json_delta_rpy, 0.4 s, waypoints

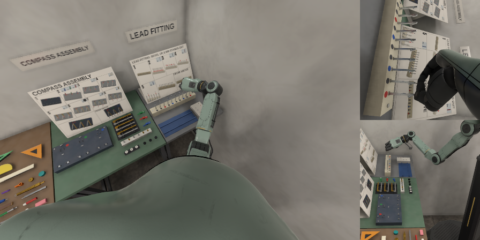R 783 145 914, 73 25 -64, -16 97 19, 0, tips 22 49 128, 25 62 130, 8 53 81, -13 50 72. Base. Head 14 56. Camera 99 18 1531, 54 14 -83, 25 -97 0

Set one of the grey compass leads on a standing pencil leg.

{"arm": {"position": {"x": -2.3, "y": 0.6, "z": 0.1}, "rotation": {"roll": 1.8, "pitch": -3.2, "yaw": 0.0}, "thumb": {"thumb_x": 1.1, "thumb_y": 2.5, "thumb_z": -1.5}, "index": {"index_x": -0.2, "index_y": -1.3, "index_z": -0.8}, "middle": {"middle_x": 0.1, "middle_y": 0.2, "middle_z": -1.1}, "ring": {"ring_x": 0.0, "ring_y": 0.0, "ring_z": 0.1}}, "base": {"forward": -0.2, "left": 0.0, "turn_left": 0.0}, "head": {"pan": -0.2, "tilt": 0.0}}
